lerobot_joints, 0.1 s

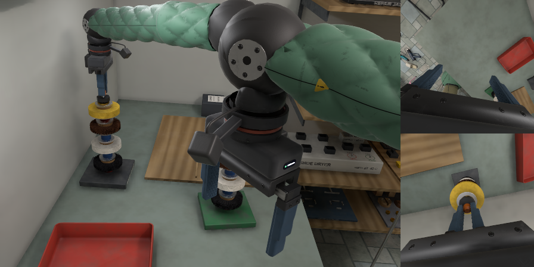R joints 109 16 103 72 -112 -79 -45, 662 -914 330, 0 0 -100, 63 78 0, 17. L joints 106 12 -89 78 104 -97 67, 824 -123 475, 0 0 -100, 0 -100 0, 110. Torso joints 720. Base. Camera 1091 112 777, -56 -68 -48, -79 61 6
{"right_j1.pos": 108.7, "right_j2.pos": 15.8, "right_j3.pos": 102.9, "right_j4.pos": 71.8, "right_j5.pos": -112.2, "right_j6.pos": -79.1, "right_j7.pos": -44.5, "right_grip.pos": 15, "left_j1.pos": 106.0, "left_j2.pos": 12.3, "left_j3.pos": -88.8, "left_j4.pos": 78.5, "left_j5.pos": 104.1, "left_j6.pos": -97.3, "left_j7.pos": 67.3, "left_grip.pos": 100, "t1.pos": 719.8, "forward.pos": 0.0, "left.pos": 0.0, "turn_left.pos": 0.0}

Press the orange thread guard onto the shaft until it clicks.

{"right_j1.pos": 108.0, "right_j2.pos": 16.1, "right_j3.pos": 103.4, "right_j4.pos": 71.6, "right_j5.pos": -111.9, "right_j6.pos": -78.8, "right_j7.pos": -44.5, "right_grip.pos": 0, "left_j1.pos": 106.0, "left_j2.pos": 12.1, "left_j3.pos": -88.9, "left_j4.pos": 78.2, "left_j5.pos": 104.1, "left_j6.pos": -97.3, "left_j7.pos": 67.2, "left_grip.pos": 100, "t1.pos": 719.1, "forward.pos": 0.0, "left.pos": 0.0, "turn_left.pos": 0.0}
